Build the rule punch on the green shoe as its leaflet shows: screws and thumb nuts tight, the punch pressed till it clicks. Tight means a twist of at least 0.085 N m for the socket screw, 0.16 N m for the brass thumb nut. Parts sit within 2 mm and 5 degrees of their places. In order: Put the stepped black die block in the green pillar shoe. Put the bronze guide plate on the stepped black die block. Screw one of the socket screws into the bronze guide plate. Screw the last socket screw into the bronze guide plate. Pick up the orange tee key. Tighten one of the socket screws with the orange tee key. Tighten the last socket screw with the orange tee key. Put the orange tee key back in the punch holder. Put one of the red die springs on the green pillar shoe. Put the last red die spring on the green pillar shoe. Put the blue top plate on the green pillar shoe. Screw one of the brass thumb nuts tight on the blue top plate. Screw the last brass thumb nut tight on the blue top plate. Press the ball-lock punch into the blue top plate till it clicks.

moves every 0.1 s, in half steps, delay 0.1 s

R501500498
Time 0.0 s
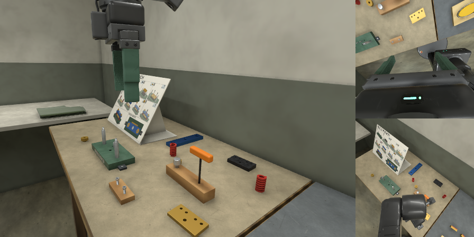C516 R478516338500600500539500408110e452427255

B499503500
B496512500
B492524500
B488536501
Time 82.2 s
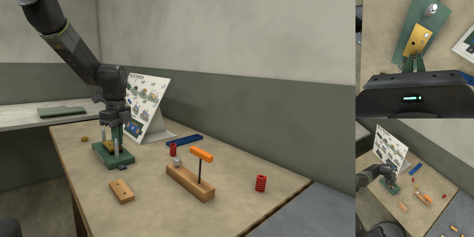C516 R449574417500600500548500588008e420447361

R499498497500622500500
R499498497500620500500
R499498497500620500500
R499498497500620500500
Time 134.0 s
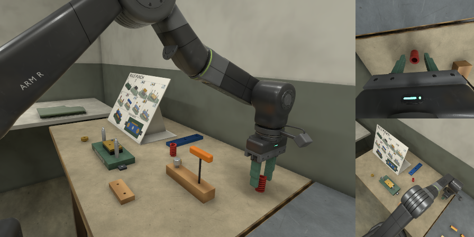C516 R559581373500600500417500444050e483475346

hold
R498498499500500500460
R498498499500500500460
R498498499500500500460
hold
R499498497500500500460
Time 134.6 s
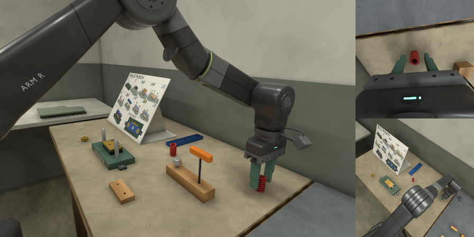C516 R558581373500600500417500444042e483475346

R499498497500500500476
R498496499
R494478503
R485460508
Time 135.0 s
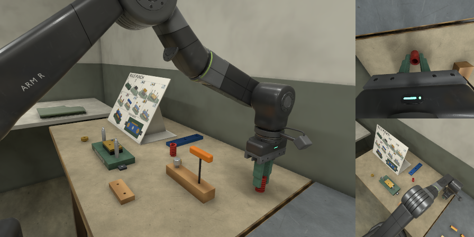C516 R558581373500600500417500444024e483475346

R461448518
R438448530
R420452543
R411462547500498500500
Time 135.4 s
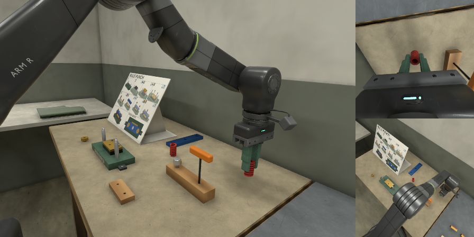C516 R549570378500600500417500444024e476466346

R404468548
R401472549
R398472550
R396474546499498502500
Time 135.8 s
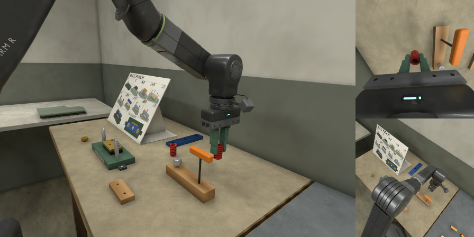C516 R528564388501600500418501443024e462456349

R394474541
R393474538
R392472535502498501500
R391472530
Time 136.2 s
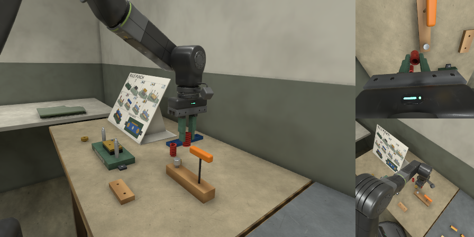C516 R505558397500600500418500442024e447448350

R391474525
R390474523
R389474517500498500500
R388474514
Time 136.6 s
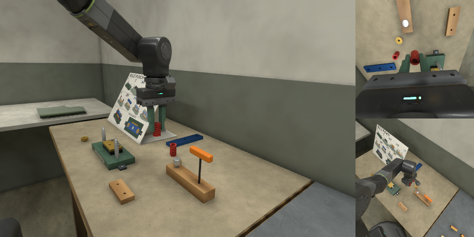C516 R479552403501600500419501441024e430439346

R390480514
R395488514
R407506512
R425522509
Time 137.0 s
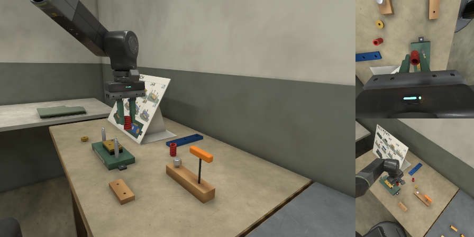C516 R459550406501600500419501441024e421436342

R455532503501498503500
R482532499
R498520499
hold
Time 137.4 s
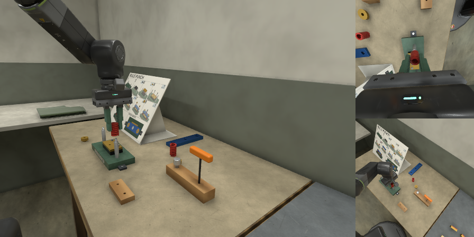C516 R450557407500600500420500440024e417437345

hold
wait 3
R502498496
hold
hold
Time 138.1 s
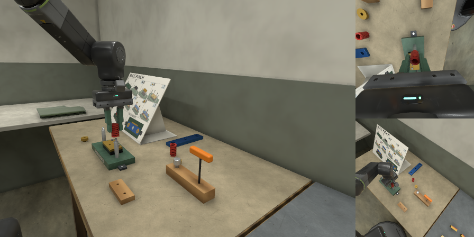C516 R451557407500600500420500440024e418437345

hold
R499508497
R499520497
R501526498
R501526498
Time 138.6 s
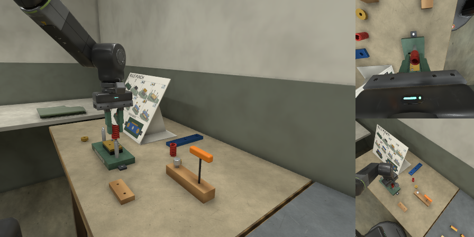C516 R451560407500600500420500440024e418438348

R499536497
R499546497
R499550497
R501546498
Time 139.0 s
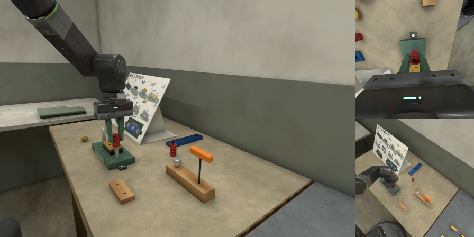C516 R451569407500600500420500440024e420442354

R499534497
R499522497
hold
R501502498
